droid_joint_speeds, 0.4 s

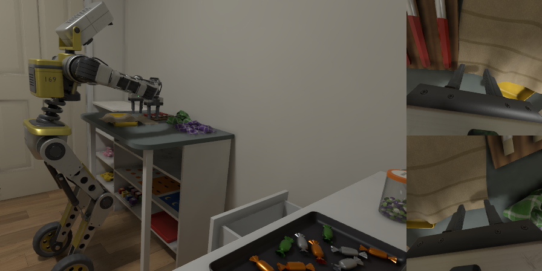R joints 73 2 -72 62 67 -97 -34, 512 13 841, -1 0 -100, 100 -1 -1, 44. L joints 73 39 -75 83 77 -92 -49, 512 220 841, 0 0 -100, -100 1 0, 43. Torso joints 355. Base. Camera -371 -1455 1142, 65 73 -23, 76 -65 7

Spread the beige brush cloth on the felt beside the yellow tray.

[-0.05, 0.00, -0.11, -0.05, 0.01, 0.14, -0.01, 0.60, -0.09, -0.02, -0.04, -0.05, -0.06, 0.11, -0.02, 0.61, 0.001, 0.000, 0.000, 0.000]
